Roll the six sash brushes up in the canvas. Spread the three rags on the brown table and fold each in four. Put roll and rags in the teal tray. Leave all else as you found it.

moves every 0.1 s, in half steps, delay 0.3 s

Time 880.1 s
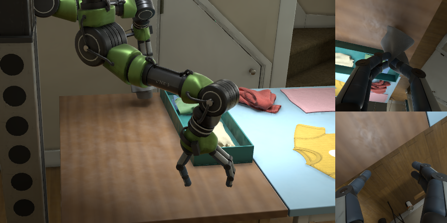C524 R529671531527596506594476476090t500446646i512553647m488552647e459597568 L482654718515599503469501595000t500506645i512492647m488492647e398592672

hold
hold
hold
hold
hold
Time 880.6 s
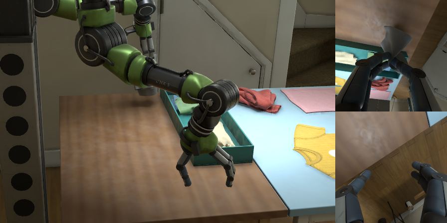C524 R529671531527596506594476476090t500446646i512553647m488552647e459597568 L483652718516599503471501596000t500506645i512492647m488492647e397592673

hold
hold
hold
hold
hold
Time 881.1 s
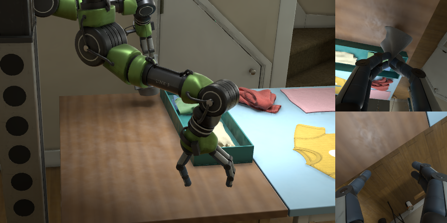C524 R529671531527596506594476476090t500446646i512553647m488552647e459597568 L483652718516599503471501596000t500506645i512492647m488492647e397592673

hold
hold
hold
hold
L514496504500502500500
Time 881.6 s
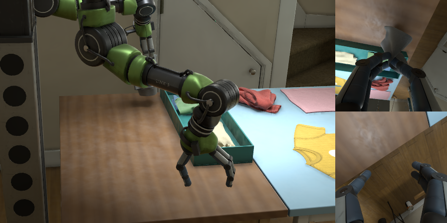C524 R529671531527596506594476476090t500446646i512553647m488552647e459597568 L483652718516599503471501596000t500506645i512492647m488492647e397592673

L530492508502504499500
L552488514503506498500
L568486519505508497500
L576484521506508499500
L580486524506508499500
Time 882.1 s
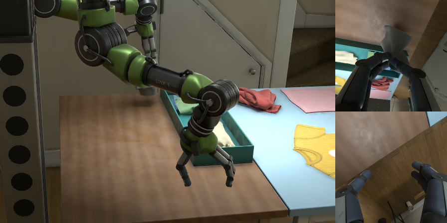C524 R529671531527596506594476476090t500446646i512553647m488552647e459597568 L485652719516599503472501596000t500506645i512492647m488492647e399593673

L580486524507508501500
L580490524505508502500
L580494524506506503500
L579502527506506506500
L575518527506506510500
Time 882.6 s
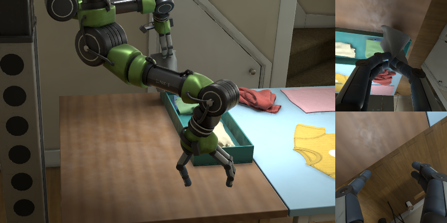C524 R529671531526596506594476476090t500446646i512553647m488552647e459597568 L504649724517598507478496598000t500506645i512492647m488492647e417597680

L567532524505504513500
L547538517505502513500
L526536510504502511500
L509524504
L501512502
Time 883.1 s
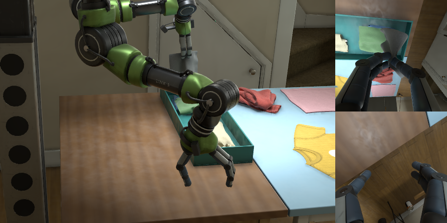C524 R529671531526596506594476476090t500446646i512553647m488552647e458597568 L521652730509599511483491598000t500506645i512492647m488492647e436597685

L498502501500500500500
hold
hold
hold
hold
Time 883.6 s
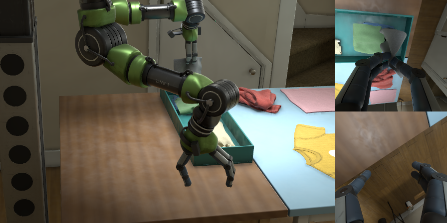C524 R529671531527596506594476476090t500446646i512553647m488552647e458597568 L523657730505599512484489598000t500506645i512492647m488492647e439597685

hold
hold
hold
hold
hold
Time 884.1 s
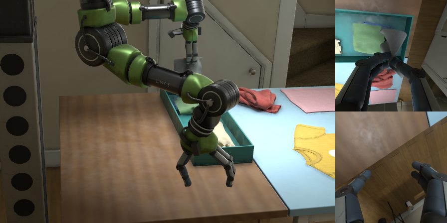C524 R529671531527596506594476476090t500446646i512553647m488552647e458597568 L523657730505599512484489598000t500506645i512492647m488492647e439597685

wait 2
L497510499
L498520497501500502500
L499526494502500503500
L500526491
L501524486503500501500
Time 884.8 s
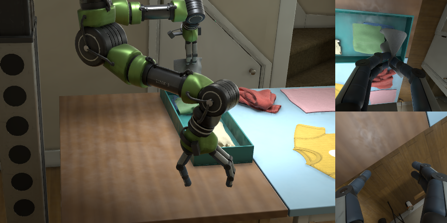C524 R529671531527596506594476476090t500446646i512553647m488552647e458597568 L523658730505599512484489598000t500506645i512492647m488492647e439597685

L501522481503500501500
L502518478504500503500
L502516476
L503514473503500501500
L505512472503500501500
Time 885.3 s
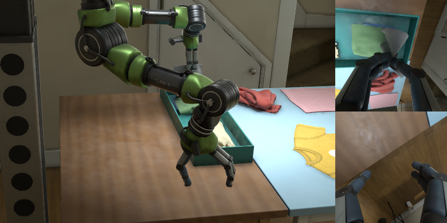C524 R529671531527596506594476476090t500446646i512553647m488552647e458597568 L524664727503599514484486598000t500506645i512492647m488492647e441596685

L505508472503500501500
L503506473504500503500
L503506473
L503506473502500503500
L502506476501500502500
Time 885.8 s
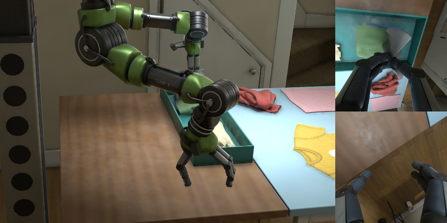C524 R529671531526596506594476476090t500446646i512553647m488552647e458597568 L525666721502599517484484597000t500506645i512492647m488492647e443596684

L502506478
L503510477503500501500
L504514475504500500500
L505516472504498500500
L504518470504498500500
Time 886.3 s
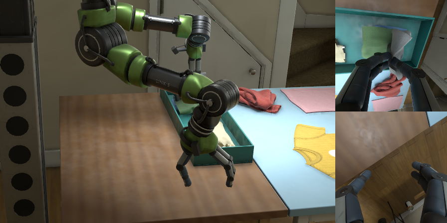C524 R529671531527596506594476476090t500446646i512553647m488552647e458597568 L526668715500598519484482597000t500506645i512492647m488492647e445596683

L503518473505500502500
L503522473
L504522475504500500500
L504522475504500500500
L502522476
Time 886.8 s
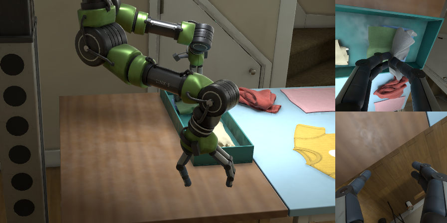C524 R529671531526596506594476476090t500446646i512553647m488552647e458597568 L527673709500597523484478596000t500506645i512492647m488492647e448595682

L502524476503500501500
L502524476504500500500
L502524476505500502500
L502524476505500502500
L503524477
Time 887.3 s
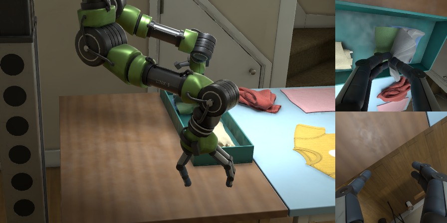C524 R529671531527596506594476476090t500446646i512553647m488552647e458597568 L528678703499597526484474595000t500506645i512492647m488492647e453594680

L502526478504500500500
L503526477504500500500
L503526477504500500500
L503524477504500500500
L501520481
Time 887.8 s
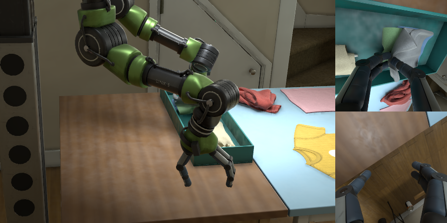C524 R529671531526596506594476476090t500446646i512553647m488552647e458597568 L529683699499596530484471594000t500506645i512492647m488492647e458592678

L501514486503500501500
L500506491
L498502497
hold
hold
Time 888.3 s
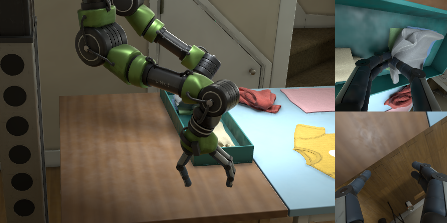C524 R529671531526596506594476476090t500446646i512553647m488552647e458597568 L530688694498594533484467593000t500506645i512492647m488492647e467589674

L498498501502498499500
L497500499504498495500
L499500498509498492500
L496500497512500489500
L498498497514500488500
L496500497514500488500
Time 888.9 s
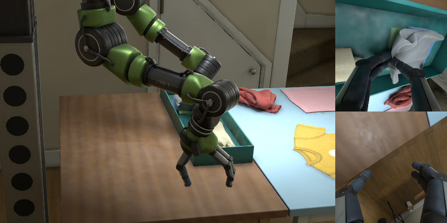C524 R529671531526596506594476476090t500446646i512553647m488552647e458597568 L530689694500594535483465592000t500506645i512492647m488492647e468588673

L498500497514498488500
L496500497512498489500
L498500497510498490500
L497500499508500493500
hold
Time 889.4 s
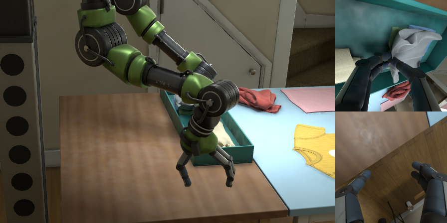C524 R529671531527596506594476476090t500446646i512553647m488552647e458597568 L530689693508589545478458588000t500506645i512492647m488492647e469587670

L498498501502500499500
hold
hold
hold
Lt500487494i500510496
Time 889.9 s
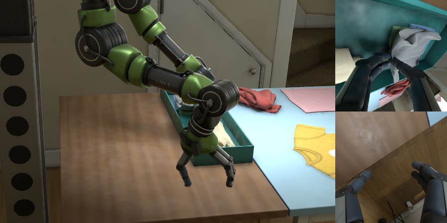C524 R529671531527596506594476476090t500446646i512553647m488552647e458597568 L531689693511587548477455586000t500506645i512492647m488492647e472585669

L497498499t500495496i500504497m500504497
Lt500511500i500491500m500491500
L498496497t500521500i500483500m500482500
Lt500522501i500482500m500481500
L499496498499500498500t500514500i500488500m500488500
L497498499t500505500
L497498499
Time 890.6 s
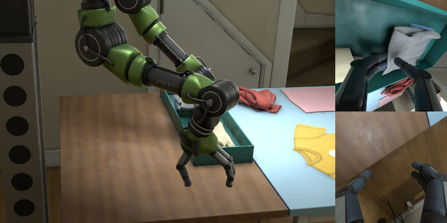C524 R529671531526596506594476476090t500446646i512553647m488552647e458597568 L531688692511587548477455586028t500523645i512478646m488478647e472585668

L499496498
L499496498
L499496498498500501500
L499498498
L499498498
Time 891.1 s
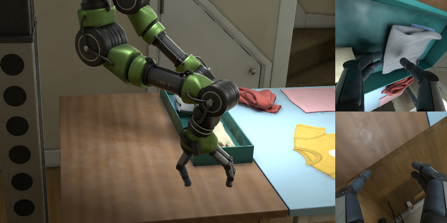C524 R529671531526596506594476476090t500446646i512553647m488552647e458597568 L531688692511587548476455586038t500528645i512473646m488473646e470586669

L499496498
L497496499499500498500
hold
hold
hold
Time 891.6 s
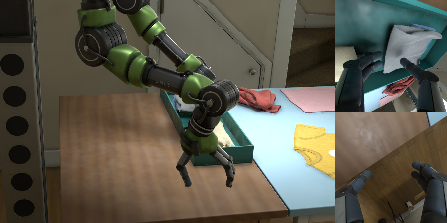C524 R529671531526596506594476476090t500446646i512553647m488552647e458597568 L531688691511587547477456587038t500528645i512473646m488473646e470586669

L498500501
hold
hold
hold
L497492499497502499500
L499484498494502501500
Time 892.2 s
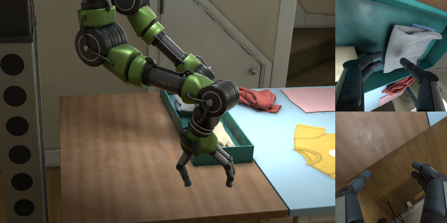C524 R529671531526596506594476476090t500446646i512553647m488552647e458597568 L531688691511587547476456587038t500528645i512473646m488473646e470587669

L498472497488502502500
L497464495482502501500
L495460496478504501500
L494458497475504500500
L495456498473504501500
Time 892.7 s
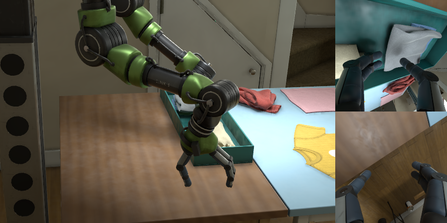C524 R529671531526596506594476476090t500446646i512553647m488552647e458597568 L531685690511590543478460589038t500528645i512473646m488473646e461591672

L495458498473506501500
L495464498475504500500
L496474500479504500500
L496484500
hold
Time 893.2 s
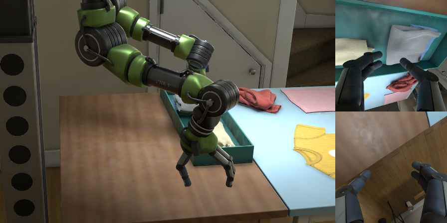C524 R529671531527596506594476476090t500446646i512553647m488552647e458597568 L530676689511597524481479596038t500528645i512473646m488473646e448595678

hold
hold
L498498501498494497500
L500498500497486495500
L503498501493476492500
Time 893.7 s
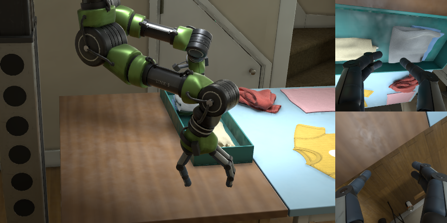C524 R529671531526596506594476476090t500446646i512553647m488552647e458597568 L530673688511598517482486597038t500528645i512473646m488473646e446596679

L504496500491468489500
L504496500490464487500
L505496497490462487500
L505496497490462487500
L505496497490462487500
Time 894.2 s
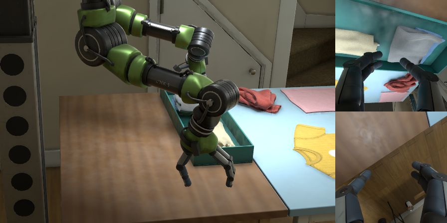C524 R529671531526596506594476476090t500446646i512553647m488552647e458597568 L531673688515598514464492593038t500528645i512473646m488473646e447595679

L506498499489464485500
L506498499490464487500
L506500499490464487500
L505500497490462487500
L505500497489462488500
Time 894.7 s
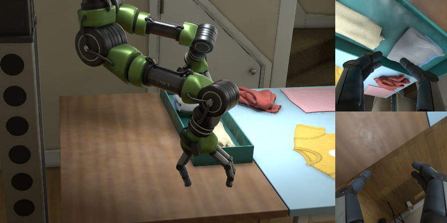C524 R529671531527596506594476476090t500446646i512553647m488552647e458597568 L533672687522597512439504579038t500528645i512473646m488473646e449595679

L505500497489462488500
L506500499490462487500
L506500499490462487500
L507502496490464487500
L507502496489464488500
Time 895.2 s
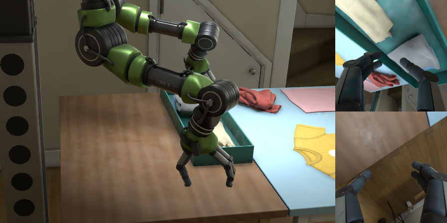C524 R529671531526596506594476476090t500446646i512553647m488552647e458597568 L535673686527595512419516557038t500528645i512473646m488473646e450595680

L507504496489464488500
L508504498489462488500
L508506498490462487500
L508506498490462487500
L507508496489462488500
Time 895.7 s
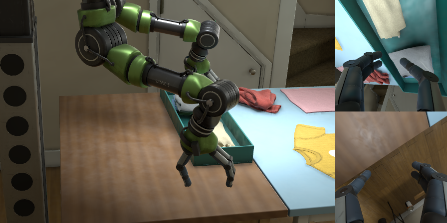C524 R529671531527596506594476476090t500446646i512553647m488552647e458597568 L537673685533594513409528530038t500528645i512473646m488473646e451594680

L507510496489462488500
L507516496489462488500
L508520498490464490500
L506522499491470492500
L504522500493478495500
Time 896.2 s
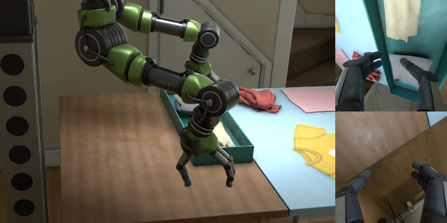C524 R529671531527596506594476476090t500446646i512553647m488552647e458597568 L539676685537591517407538499038t500528645i512473646m488473646e452594681

L500516500495486498500
hold
hold
hold
L499506503
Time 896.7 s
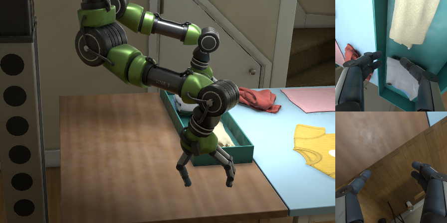C524 R529671531526596506594476476090t500446646i512553647m488552647e458597568 L540680684537591518410540482038t500528645i512473646m488473646e454594681

L499514503
L499524503
L497530504
L495534503
L497536502
L497536502
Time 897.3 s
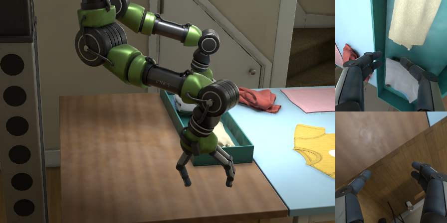C524 R529671531527596506594476476090t500446646i512553647m488552647e458597568 L541683685537591518410540482038t500528645i512473646m488473646e456593681

L497534504
L497530502
L498522501
L498512501
hold
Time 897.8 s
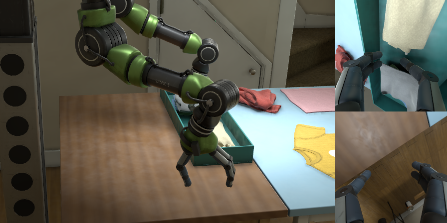C524 R529671531527596506594476476090t500446646i512553647m488552647e458597568 L540691685537591518410540482038t500528645i512473646m488473646e460592681

hold
hold
L499500498
Lt500501501
L501500493
L501500493t500502501
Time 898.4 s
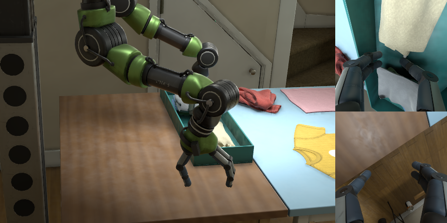C524 R529671531527596506594476476090t500446646i512553647m488552647e458597568 L540694685537591518410540482037t500527645i512473646m488473646e461591681

L501500490
L500500488
L500500488
L500500488t500503500
L500500491
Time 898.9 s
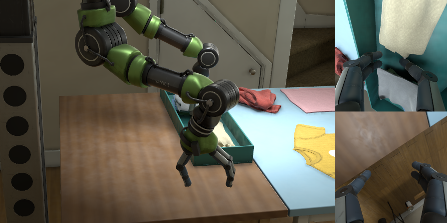C524 R529671531527596506594476476090t500446646i512553647m488552647e458597568 L541693683537591518410540482037t500527645i512473646m488473646e462591681

L500500491
L500500491499500498500t500503501
hold
L500502496
L498502497
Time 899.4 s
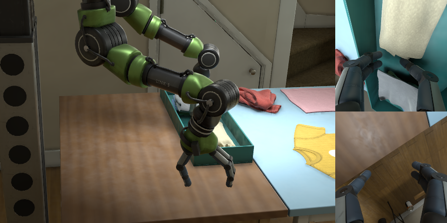C524 R529671531527596506594476476090t500446646i512553647m488552647e458597568 L541693681537591518410540482038t500528645i512473646m488473646e462591680

hold
hold
hold
hold
hold
